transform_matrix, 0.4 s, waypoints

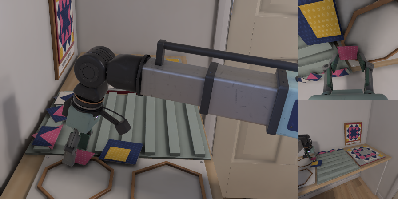R 707 299 30, 23 10 -97, -39 92 0, 58. Base. Camera 141 730 510, 57 -70 -44, -76 -65 4
matrix: -0.893 -0.386 0.232 0.707 -0.373 0.922 0.100 0.299 -0.252 0.003 -0.968 0.030; gripper: 0.058
base: 0.000 0.000 0.000

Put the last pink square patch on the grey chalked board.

gripper: 0.047
